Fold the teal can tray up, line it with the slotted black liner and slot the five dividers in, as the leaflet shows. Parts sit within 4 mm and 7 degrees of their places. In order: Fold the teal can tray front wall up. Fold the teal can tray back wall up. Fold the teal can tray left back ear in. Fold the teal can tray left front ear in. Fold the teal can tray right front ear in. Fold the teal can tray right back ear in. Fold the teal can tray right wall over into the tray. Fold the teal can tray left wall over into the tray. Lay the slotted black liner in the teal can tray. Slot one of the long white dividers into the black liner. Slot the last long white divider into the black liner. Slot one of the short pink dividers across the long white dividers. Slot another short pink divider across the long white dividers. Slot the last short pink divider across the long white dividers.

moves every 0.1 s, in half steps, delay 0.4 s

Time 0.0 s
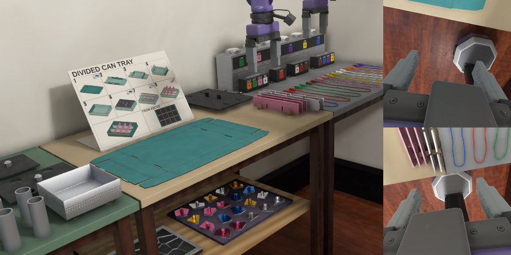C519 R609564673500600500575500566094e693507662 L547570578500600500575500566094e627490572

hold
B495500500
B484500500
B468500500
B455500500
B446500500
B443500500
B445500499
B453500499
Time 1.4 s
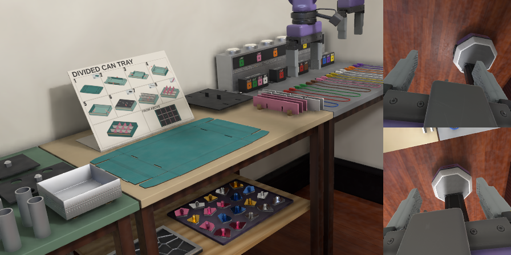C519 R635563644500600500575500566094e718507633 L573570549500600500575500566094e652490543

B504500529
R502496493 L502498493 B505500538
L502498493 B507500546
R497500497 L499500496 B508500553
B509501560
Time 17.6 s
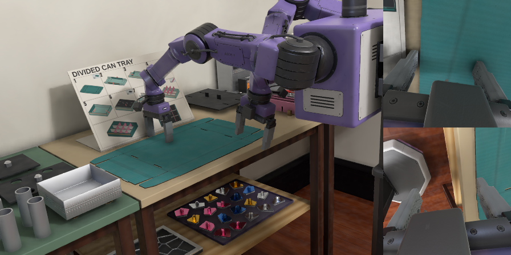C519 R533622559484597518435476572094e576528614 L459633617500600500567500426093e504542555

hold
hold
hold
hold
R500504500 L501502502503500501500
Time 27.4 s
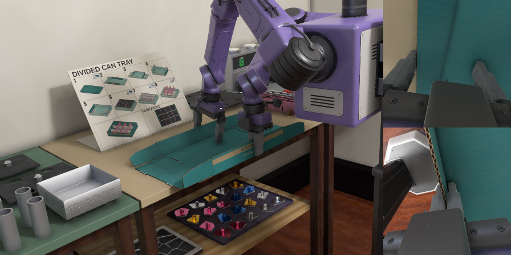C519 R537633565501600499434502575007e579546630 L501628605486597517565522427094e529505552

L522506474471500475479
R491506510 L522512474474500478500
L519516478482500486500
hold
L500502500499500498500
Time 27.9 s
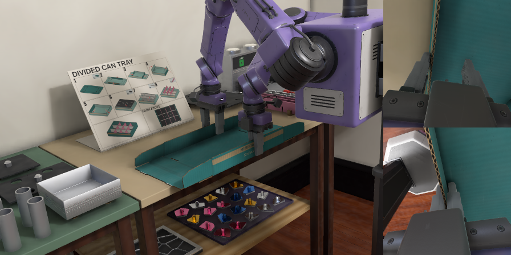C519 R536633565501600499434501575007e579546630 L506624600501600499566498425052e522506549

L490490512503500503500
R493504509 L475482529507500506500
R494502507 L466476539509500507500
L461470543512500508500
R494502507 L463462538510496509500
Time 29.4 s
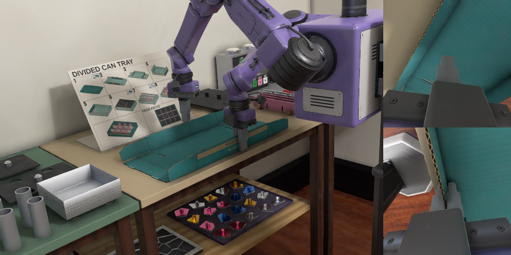C519 R524633580500600500434500575006e581549634 L478615604499600502596501471000e516509547

L374510479502426499500
L378510482500430500500
L385512486500436500500
L401510488500444500500
L427508489501458502500
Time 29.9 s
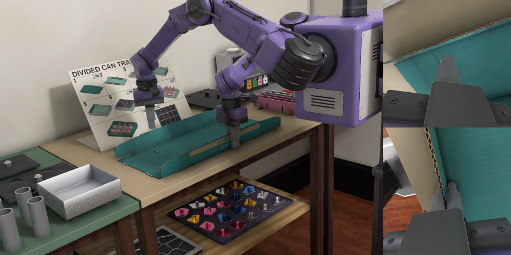C519 R520633584499600500434499575006e581550634 L449616599499600502595500530000e505523548

L453506494501474502500
L476504498501488502500
hold
hold
hold
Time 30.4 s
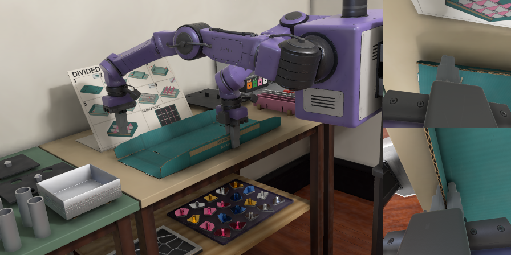C519 R520633584499600500434499575006e581550634 L430618595499600501576500565000e496544547

hold
hold
L494504502
hold
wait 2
L497528499499498496500
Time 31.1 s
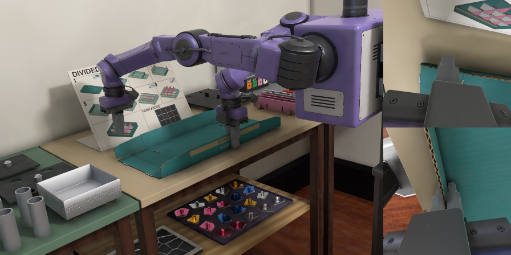C519 R520633584499600500434499575006e581550634 L428618596498600501575500566000e496546547

L496552495496498495500
L499560487
L507546480
L521516471
L533494457
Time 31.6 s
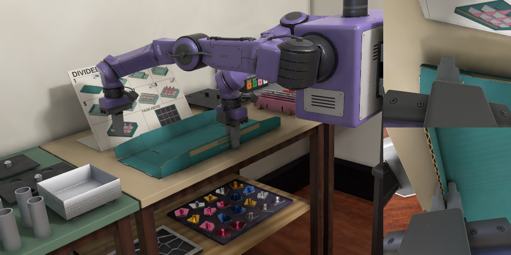C519 R520633584499600500434499575006e581550634 L428622595500600501575500567000e495554547

L544478451
L559472454
L575470467
L588476490
L592486510
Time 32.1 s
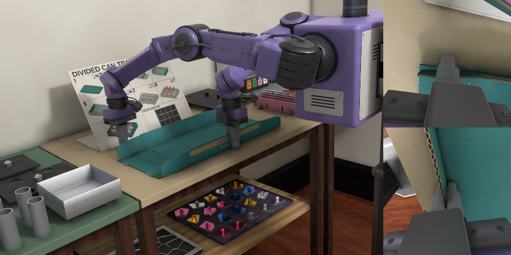C519 R520633584499600500434499575006e581550634 L434625588500600500575500567000e497536546

L582498531
L566508543
L550516558
L537522563
L521526567
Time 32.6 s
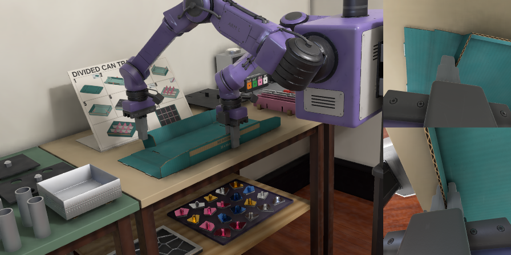C519 R520633584499600500434499575006e581550634 L452620586499600500574500567000e507517546

L510526565
L500520549
L495508526
L497476486e508476493
L497444452e515438473
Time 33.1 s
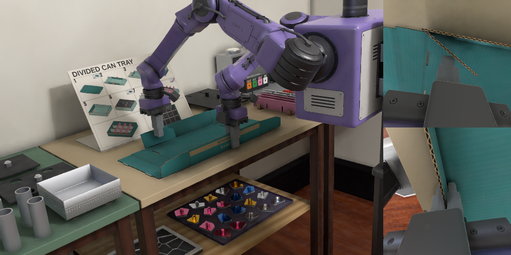C519 R520633584499600500434499575006e581550634 L461624600500600499574500567000e511522554

L483426427
L476434415
L493462404
L520490396
L542508392
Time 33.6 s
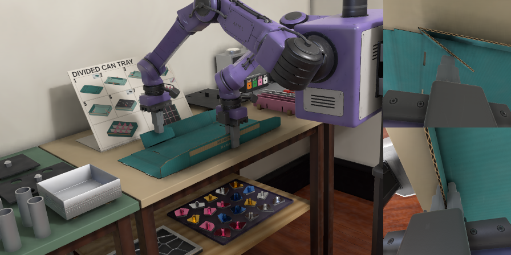C519 R520633584499600500434499575006e581550634 L460617596500600500574500567000e513516551

L548514390
L549514387
L549514387
L549514387
L549514387
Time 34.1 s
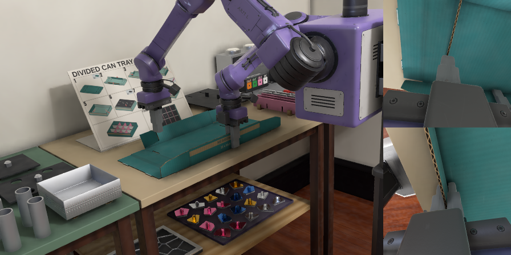C519 R520633584499600500434499575006e581550634 L464613573500600500575500567000e516502538

L549512387
L544518396
L524536429
L504552464
L492554490
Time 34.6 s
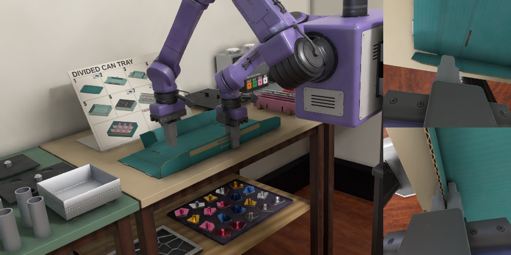C519 R520633584499600500434499575006e581550634 L476616547500600500575500567000e520493525

L491542504
L488526509
L481512518
L464504535
L453500556
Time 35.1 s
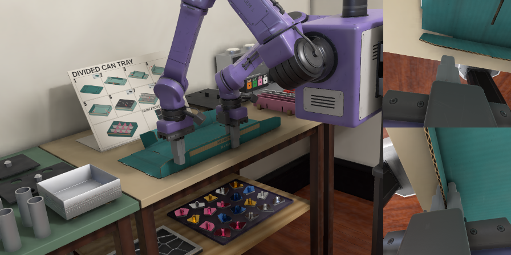C519 R520633584499600500434499575006e581550634 L479625537500600500574500567000e514496523

L454500575
L469500587
L495500594
L518500594
L538500582e534504549
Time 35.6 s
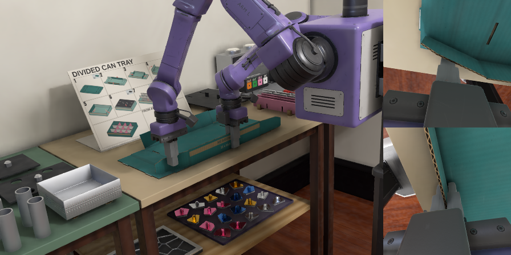C519 R520633584499600500434499575006e581550634 L472626546500600500574500567000e511500528

L550500564e537498541
L562502545e539492530
L569502529e539486519
L571504512e538484509
L565502497e532482501
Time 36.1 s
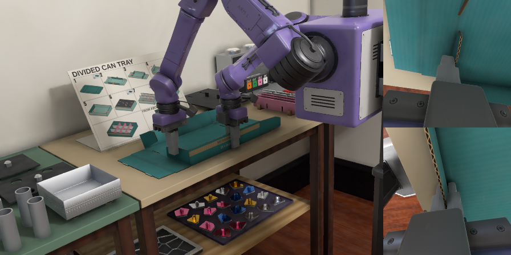C519 R520633584499600500434499575006e581550634 L476626565500600499575500567000e516503540

L550502490e522484496
L524498491e512488493
L484482502e503492490
L444462511e492494486
L416452504e480496476
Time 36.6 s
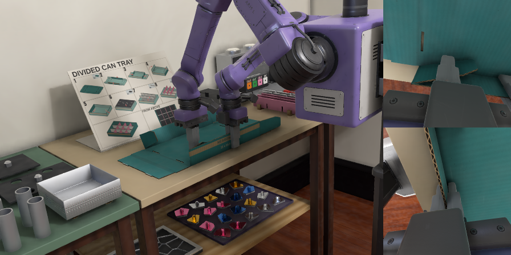C519 R520633584499600500434499575006e581550634 L491626568500600500574500567000e524499542

L413458490e473498474
L439476487e480500480
L471490492e491500493
hold
hold
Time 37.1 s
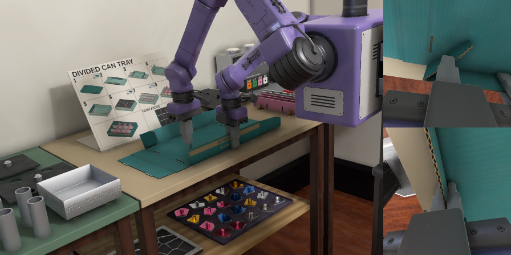C519 R520633584499600501434499575006e581550634 L481619568500600500575500567000e522498538

hold
hold
hold
R498510501510500509500 L497498503500510500500
R500504500520500518500 L497492503500522500500
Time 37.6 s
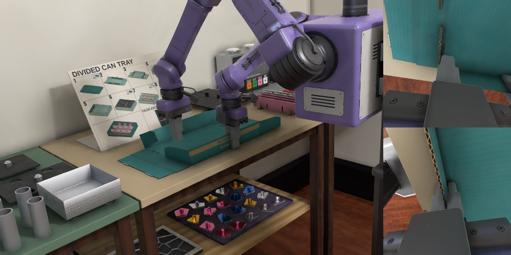C519 R520633584499600500434499575006e581550634 L477617566500600500574500567000e521497537

R500502500526500524500e492472484 L498484501500536500500
R500500500528500524500 L500478500500548500540
R502500499528500524500 L506478498500556500540
R504498499527498522500 L513482495500562500540
R503496497519498516500 L520490490500566500500
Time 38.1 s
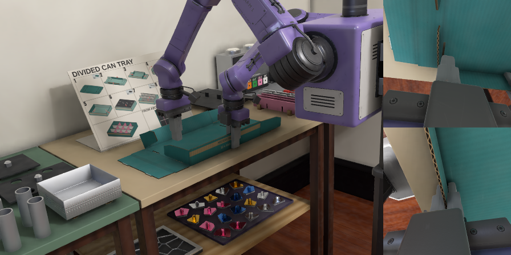C519 R520633584490599510435486574006e581546633 L477616567500600500582500558000e521497535

R503496497509500507520 L525496486500568500500
R503492497503500501500 L527498486500566500500
R503484497499502498500 L529500487500566500500
R508472493496514500500e504484500 L529498487500566500500
R506452493492530501500e507476502 L530498484500566500500
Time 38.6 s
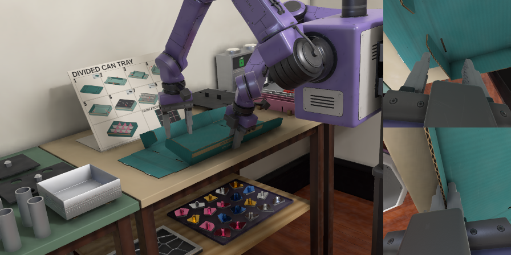C519 R520632584475593527438464570011e578540627 L480612565500600500599500512055e520494527

R511432494487548501500e513458501 L530498484500566500500
R516422498483562500500e517448500 L531500486500566500500
R535436514481570501500e529446515 L535502491500566500500
R556460534481572501500e543452533 L548502501500562500500
R575484551481574501500e553462548 L573508528500546500500
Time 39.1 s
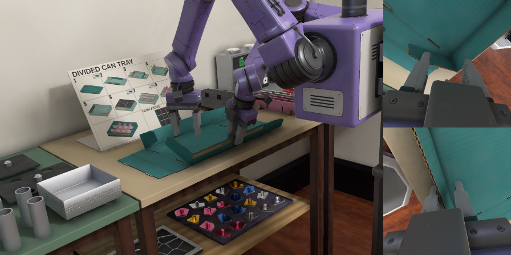C519 R522624583480594526451467580026e580535627 L487612562500600500592500460055e519492519

R585496560481574501474e563468558 L593516554500526500500
R588502563480574499500e570472561 L596538566
R588504563478574500500e578476560 L582564559
R587504561478576500500e587480559 L550584537
R584504558481574501500e593484559 L521588516
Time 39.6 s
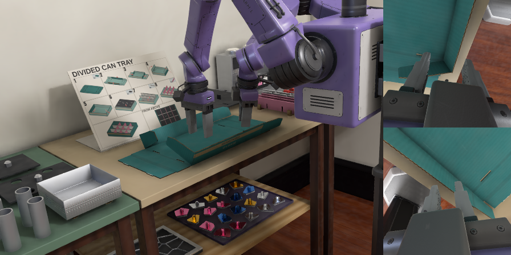C519 R534615590492598520503480598018e590524635 L500613565500600500567501426055e520491519

R578504554483568500500e592490551 L503574503
R570504548485560499500e587494544 L500552500
R553502538487546499500 L497528503
R537500524491532499500 L494510507500500500460
R519500512496516500500 L491502510500500500460
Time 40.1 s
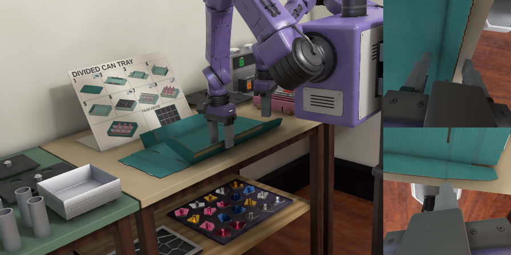C519 R554616604499600507557495582000e609520648 L511630573500600500566500425055e521499539

L490502508500500500462
L493508505
L498514501
hold
L498514501499500498497
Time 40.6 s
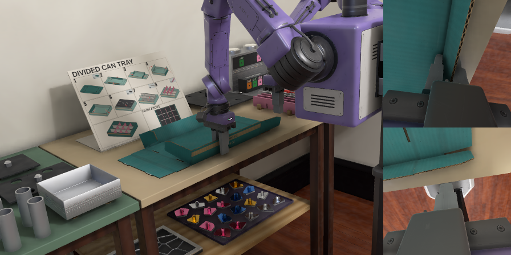C519 R562616609499600500575500567000e620519653 L510633574500600500567500425007e519502541

hold
hold
hold
hold
hold
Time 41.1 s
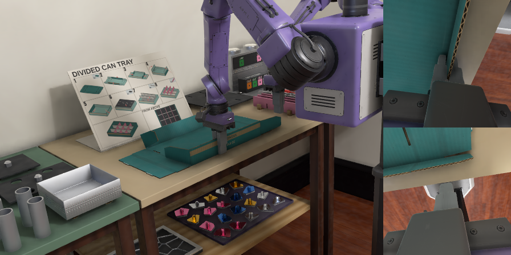C519 R562616609499600500574500567000e620519653 L509633574500600500566500425007e519502541

hold
hold
R494502502
R493502505
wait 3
R498524507499502498500
R499548513e486526509
R494556519e485534512
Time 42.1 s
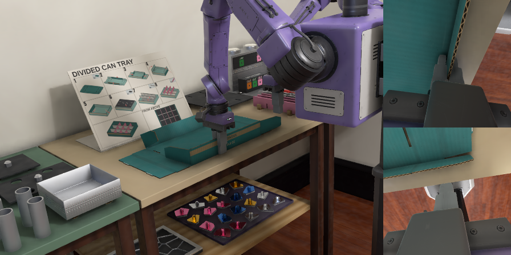C519 R561616609499600500574500567000e620519653 L509633574500600500566500425007e519502541

R486546525
R468526540
R452512553
R433502553e481520501
R419500541e464524495
R406498518e444520483
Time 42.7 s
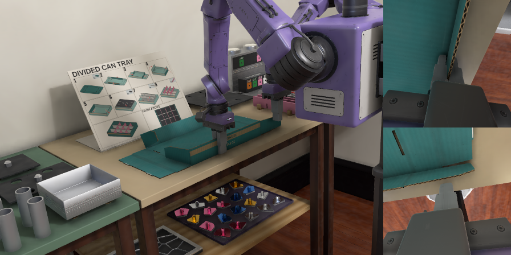C519 R560625613500600500575500566000e617525655 L509633574500600500566500425007e519502541

R402500495e430520473
R411500474e429514465
R426502458e435516465
R445502446
R460502434
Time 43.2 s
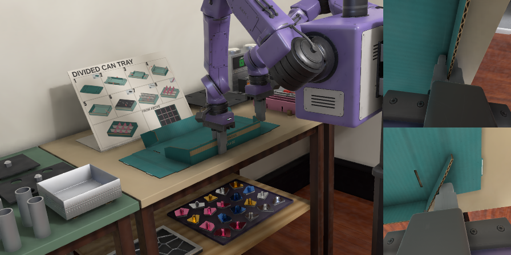C519 R544625621501600500575500566000e607530652 L509633574500600500566500425007e519502541

R477502429
R491500433
R501502446e482496481
R503498469
R498482511
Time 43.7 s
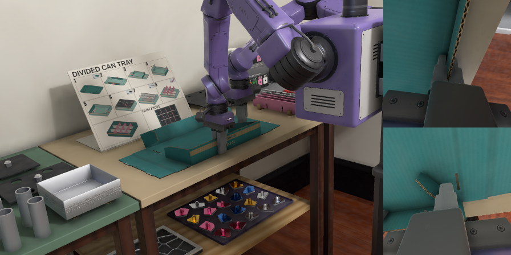C519 R530625610501600500575499566000e594531643 L509633574500600500566500425007e519502541

R494464552
R503454582
R514458593e559488542
R502474600e547504538
R477492603e523522526
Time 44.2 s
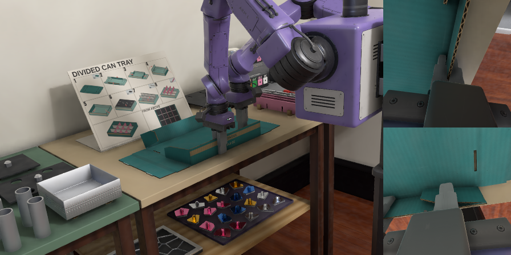C519 R530623603500600500575500566000e594529642 L509633574500600500566500425007e519502541

R456504609e501532515
R449508609e490538508
R448508612e484540504
R450508611e476542498
R448508612e471542492
